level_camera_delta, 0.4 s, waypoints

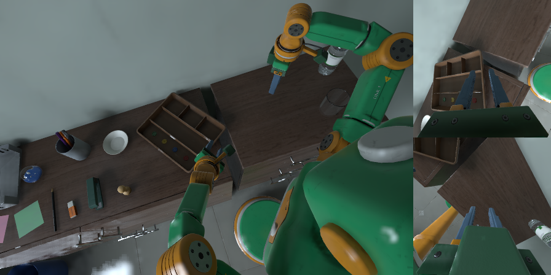R 160 568 403, -2 100 0, 47 1 88, 31. L -39 670 235, 10 75 65, 72 40 -57, 31. Camera 784, -10 92 38, 99 10 0

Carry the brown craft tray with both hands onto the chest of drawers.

R456567540497493529500 L501500500
